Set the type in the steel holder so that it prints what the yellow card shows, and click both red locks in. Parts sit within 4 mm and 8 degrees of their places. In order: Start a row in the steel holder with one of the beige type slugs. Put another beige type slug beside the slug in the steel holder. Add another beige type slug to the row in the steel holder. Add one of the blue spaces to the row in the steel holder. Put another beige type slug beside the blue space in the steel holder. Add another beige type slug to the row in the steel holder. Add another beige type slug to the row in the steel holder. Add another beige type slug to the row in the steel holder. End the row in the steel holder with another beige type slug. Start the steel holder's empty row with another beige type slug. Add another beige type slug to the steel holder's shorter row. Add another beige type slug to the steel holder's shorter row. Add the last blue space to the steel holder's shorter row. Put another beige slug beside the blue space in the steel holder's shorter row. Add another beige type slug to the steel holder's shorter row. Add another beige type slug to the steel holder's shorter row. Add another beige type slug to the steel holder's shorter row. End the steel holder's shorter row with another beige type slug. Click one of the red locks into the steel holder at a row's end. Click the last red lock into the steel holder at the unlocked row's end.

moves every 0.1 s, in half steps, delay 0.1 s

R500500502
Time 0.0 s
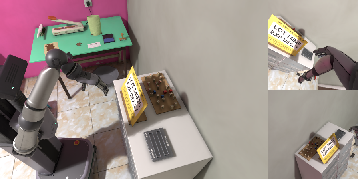C550 R454644368500600500600500496081t513490603i518589604m503590605r489590602e391657340

R500496502
R500490502e500490500
R500480502e500480498
R498468502e499466494
R498456500e501456496
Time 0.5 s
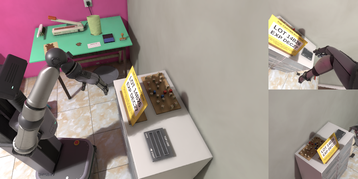C550 R454643368500600500600500496081t513490603i518589604m503590605r489590602e391655340

R500446500e501450506
R500436502e501448527
R500432502e503450541
R499436504e503450529
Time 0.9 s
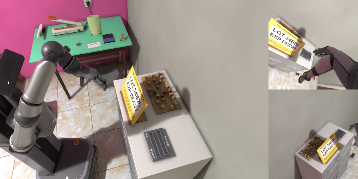C550 R454635367500600500600500496081t513490603i518589604m503590605r489590602e391648341

R500440502e501448514
R500442502e501446504
R500442500e500444502
R498442502e501444506
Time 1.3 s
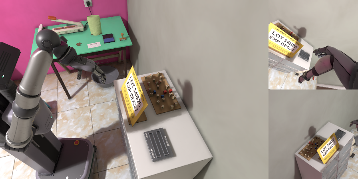C550 R454623368500600500600500496081t513490603i518589604m503590605r489590602e391637345

R498444502e500446502
R498446502e500446500
R500446502e501446496
R500444502e500446502
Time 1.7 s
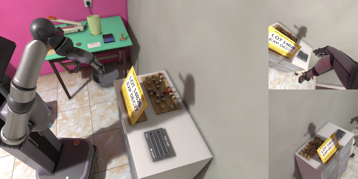C550 R454616368500600500600500496081t513490603i518589604m503590605r489590602e391631346

R500444502e500444498
R500442502e499444504
R500444502e499442492
R500444502e499442494
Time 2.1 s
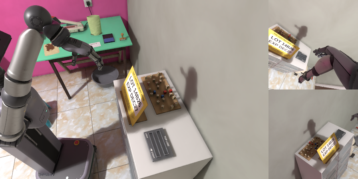C550 R454607368500600500600500496081t513490603i518589604m503590605r489590602e391622346

R500444502e499442496
R500444502e500444498
R498444502e501444496
R498444502e502446502
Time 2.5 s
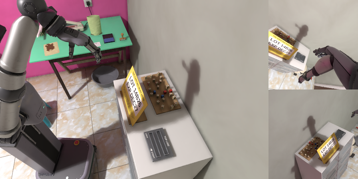C550 R454598368500600500600500496081t513490603i518589604m503590605r489590602e391613345

R500446500e499446496
R500444502e500446500
R500444502e500444498
R498444502e500444498
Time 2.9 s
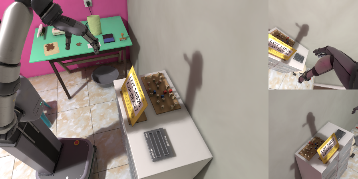C550 R454589368500600500600500496081t513490603i518589604m503590605r489590602e391604345

R498448502e498444487
R498456502e496442467
R500466502e496452465
R500478500e498468475
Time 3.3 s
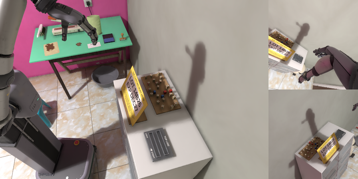C550 R454580368500600500600500496081t513490603i518589604m503590605r489590602e391595343

Re500486490
R500496502
hold
hold
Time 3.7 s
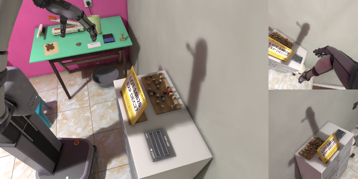C550 R454578368500600500600500496081t513490603i518589604m503590605r489590602e391591340

hold
B501500501
B508502506
B520505514
B533508523
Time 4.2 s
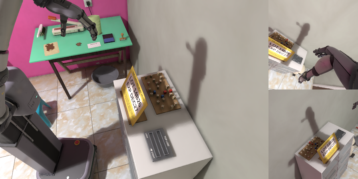C550 R456577370501600500600499498081t513490603i518589604m503590605r489590602e395591341

B544511531
B553514538
B558516542
B560516543
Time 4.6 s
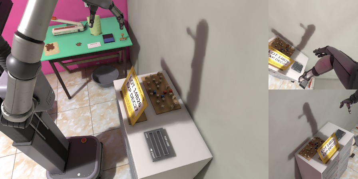C550 R477578386500600500600500507081t513490603i518589604m503590605r489590602e414591349

B559516542
B555514539
B548512534
B538510528
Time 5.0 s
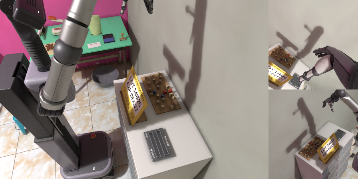C550 R501578409500600500598500519081t513490603i518589604m503590605r489590602e442591365

B526507519
B512503509
hold
hold
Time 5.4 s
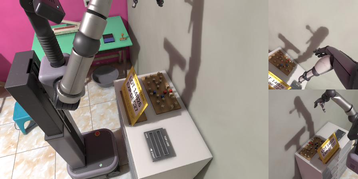C550 R508578419500600500597500524081t513490603i518589604m503590605r489590602e454590374

hold
hold
hold
hold
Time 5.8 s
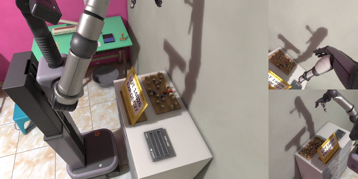C550 R507578418500600500597500524081t513490603i518589604m503590605r489590602e454591374

hold
hold
E488505
E461515
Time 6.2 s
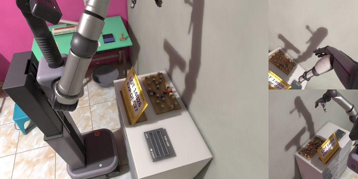C550 R507578418500600500597500524081t513490603i518589604m503590605r489590602e454591374

E428528
E404537
E399539
E415533
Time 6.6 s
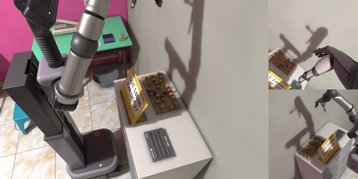C550 R507578418500600500597500524081t513490603i518589604m503590605r489590602e454591374

E446521
hold
hold
hold
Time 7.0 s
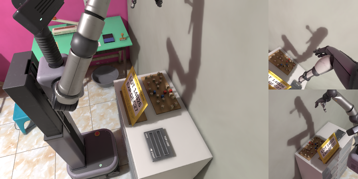C550 R507578418500600500597500524081t513490603i518589604m503590605r489590602e454591374

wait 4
Ri499500500m500493500r500498500
Ri497500500m500474495r500479500
Ri496500500m501455478r501453487
Ri496500500m502456461r502449465
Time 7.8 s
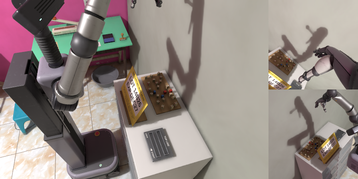C550 R507578418500600500597500524081t513490603i517589604m503581605r489585603e454591374

Rm501473463r502466454
Rr501489468
Rr501498485
Rr500500495
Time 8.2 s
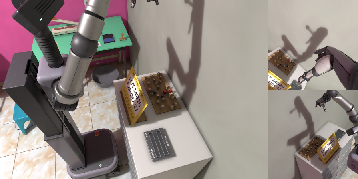C550 R507578418500600500597500524060t513489603i513588604m505537564r491534559e454591374

Rm500500499
R502504502500502502500
R508512505502508504500
R519526508507518507500
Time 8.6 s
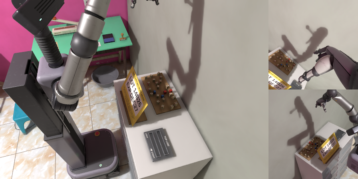C550 R507578418500600500597500524060t513489603i513588604m505537563r491534556e454591374

R529542512509528511500
R539560515513538515500
R550578516515548517500
R556596517518558521500
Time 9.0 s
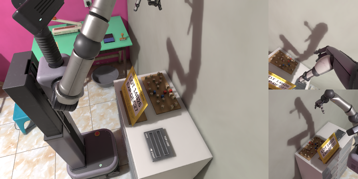C550 R511584420494600505599505511060t513489603i513588604m505537563r491534555e457592373

R562614517518566523500
R561634513518574525500
R561650509516580525500
R556666503514586523500
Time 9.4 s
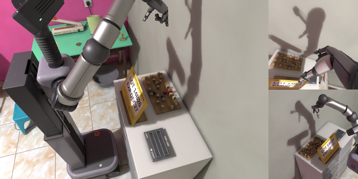C550 R521601423486597518596518477060t513489603i513588604m505537563r491534555e465597371

R548676496512590523500
R537684489510592521500
R524688480506592520500
R512688471502590518500
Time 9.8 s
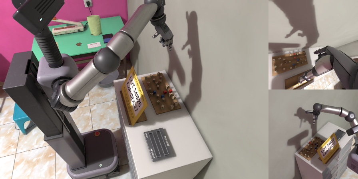C550 R530633423487593534566534433060t513489603i513588604m505537563r491534555e475607366

R499680466497588516500
R487670461493582513500
R479654460491574511500
R473636460489566509500
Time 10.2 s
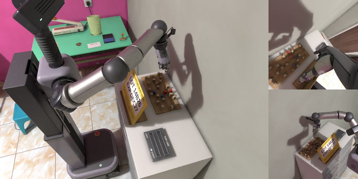C550 R531659418495593537530537412060t513489603i513588604m505537563r491534555e480613363

R469614462489556509500
R469590466489546507500
R474566474490534505500
R481544484494522502500
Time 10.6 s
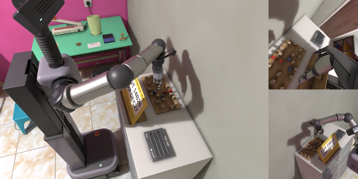C550 R527681411502595531494532405060t513489603i513588604m505537563r491534555e484619360

hold
R494508499498506500500
hold
hold
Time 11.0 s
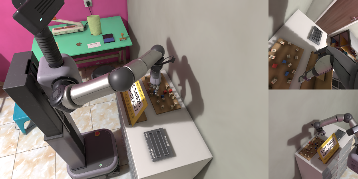C550 R525685409504595530487530405060t513489603i513588604m505537563r491534555e484620360

hold
R498498500
hold
hold
R496496502
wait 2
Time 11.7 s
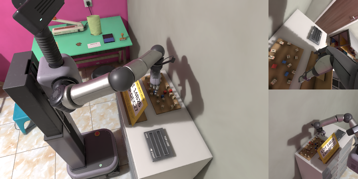C550 R525685409504596529487529405060t513489603i513588604m505537563r491534555e484620360

hold
R496494504500494500500t500503501i500497501
R497490508500486500500t500511501i500488501
R495488514500474500500t500511501i500488501
R494488521500462500500t500512500i500489500
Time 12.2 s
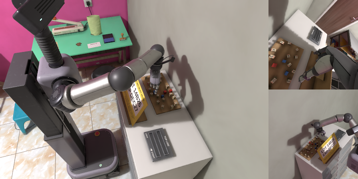C550 R525684410503596529489529405055t513493604i513583606m505537563r491534555e484619360

R490492529500448500500t500511500i500491500
R489494537500434500500t500512500i500489500
R488498545500420500500t500513500i500489500
R488504549500412500500t500511500i500489500
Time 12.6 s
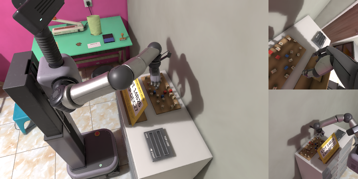C550 R523683415494596529519530406030t513509605i513567606m505537563r491534555e483618361

R486512553500406500500t500509500i500494500
R486518553500406500500t500501500i500498499
R486524549502414500500t500509498i501486497m500500499r500500499
R488530543502424500500t500502500i500497500m501500500r500499500
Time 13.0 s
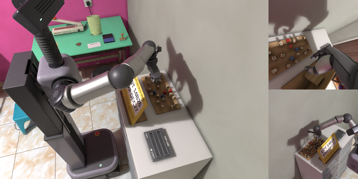C550 R522685422481596523558529424017t513518605i513560606m505537562r491534555e484619363

R489534535502440498500t501511498i501490498m500500499r500500499
R492536525500454498500t502524491i503479491m500500498r500500498
R493534517500470500500t500499501i499504501m500500501r500500501
R495528510500482500500t499492502m500500501r500500501
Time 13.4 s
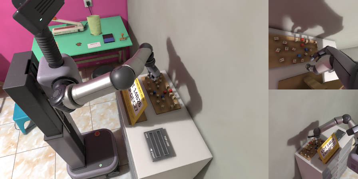C550 R520690427475596515582530451000t514529602i515547603m505537561r491534554e485622363

R497520506i496514504
R498514504
R498508502500498500500i499502500
R498504502
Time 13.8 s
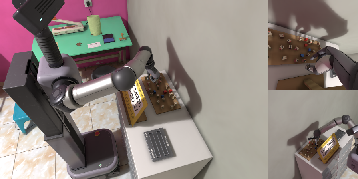C550 R519694429473595513586530458012t513522604i513557606m505537562r491534555e486624364

R498502500
hold
hold
hold
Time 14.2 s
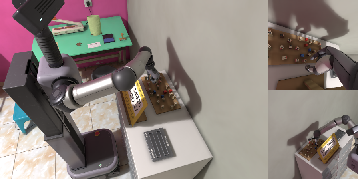C550 R519695429473595513586530458013t513521604i513557606m505537562r491534555e486624364

R498494500500508498500
R500490498498516496500
R504488496498528494500
R507490493495542492500
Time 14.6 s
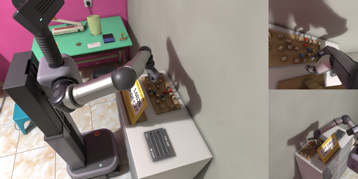C550 R520694428475596514584529454013t513521604i513557606m505537562r491534555e486624364

R511494489491558489500
R515498487489572487500
R517504485485586487500
R519512484481596488500
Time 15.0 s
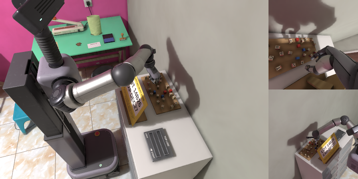C550 R523694426487598516561520424013t513521604i513557606m505537562r491534555e485623371

R521524484477602490500
R523536486477604492500
R521548486477594494500
R517556489482582498500
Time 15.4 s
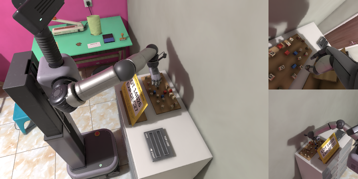C550 R527699423498600508510508401013t513521604i513557606m505537562r491534555e485632384

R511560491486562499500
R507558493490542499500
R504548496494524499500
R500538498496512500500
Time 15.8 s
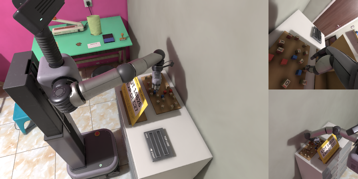C550 R529707422500600501483501401013t513521604i513557606m505537562r491534555e485642390

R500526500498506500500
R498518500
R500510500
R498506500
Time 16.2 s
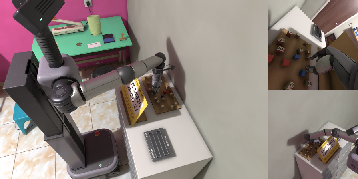C550 R529712422500600500479500402013t513521604i513557606m505537562r491534555e484648393

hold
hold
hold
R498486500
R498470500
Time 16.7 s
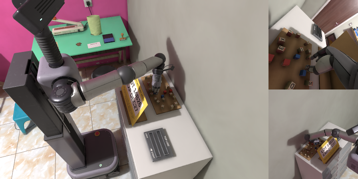C550 R529713422500600500479500402013t513521604i513557606m505537562r491534555e484648393

R498446500
R498428500
R498420500
R498424500
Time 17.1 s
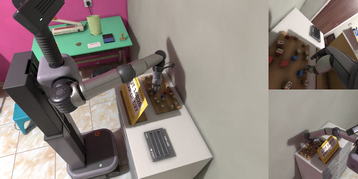C550 R529706422500600500479500402013t513521604i513557606m505537562r491534555e484644392

R498438500
R498454500
R498476500
R498494500
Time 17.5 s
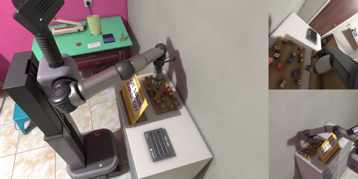C550 R529695422500600500479500402013t513521604i513557606m505537562r491534555e484638391

R498502500
R498504500
hold
hold
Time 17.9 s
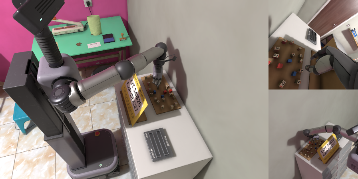C550 R529695422500600500479500402013t513521604i513557606m505537562r491534555e484638391

hold
R494492495500498500500
R489490489500496500500
R482502477500490498500e505460467
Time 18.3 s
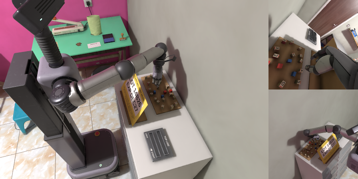C550 R529695421500600500480500402013t513521604i513557606m505537562r491534555e484638391

R475524470500488498500e507462459
R475552468500488500500
R478572474500490502500
R485574483500492500500
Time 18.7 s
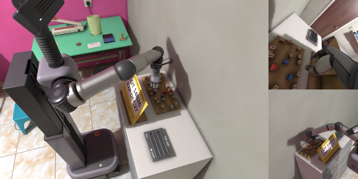C550 R526701416500600500486500401013t513521604i513557606m505537562r491534555e485633384

R489566491
R494550495
R496536498
R496524500
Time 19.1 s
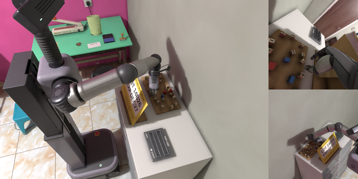C550 R525710415500600500488500401013t513521604i513557606m505537562r491534555e487636383

R498514500
R498508500
hold
hold
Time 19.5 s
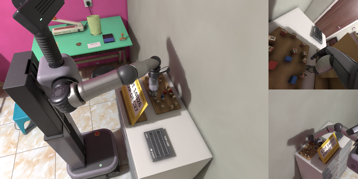C550 R525713415500600500488500401013t513521604i513557606m505537562r491534555e487638384

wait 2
R502502498
R505506494
R507512489
R507514489
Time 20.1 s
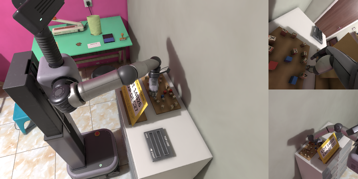C550 R525713415500600500488500401013t513521604i513557606m505537562r491534555e487639384

R505516492
R504518496
R500520498
R498520500500500500500
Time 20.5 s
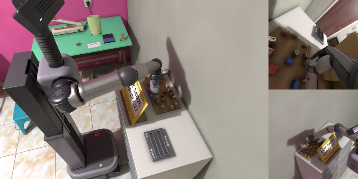C550 R526716413500600500488500401013t513521604i513557606m505537562r491534555e487640383

R498516500
R498510502t500505500i500495500
Ri500494500
Rt500505500i500494500
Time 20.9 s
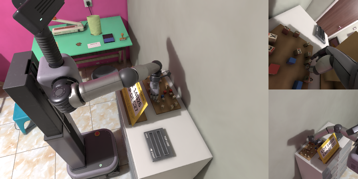C550 R526719413500600500488500401012t513522604i513557606m505537562r491534555e488642384

R498500500t500504500i501493500
Rt500501500i500498500
Rt500504499i501494498
Rt501509497i502491496m500500497r500500498
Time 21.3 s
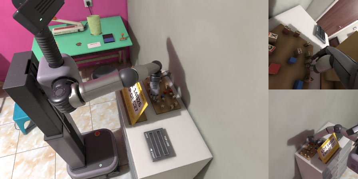C550 R526719413500600500488500401006t513525605i513551606m505537562r491534555e488643384

Rt501510497i502490496
R498498500t501511497i502490497r500500497
R498488500i501490497m500500497
R498476500r500500498
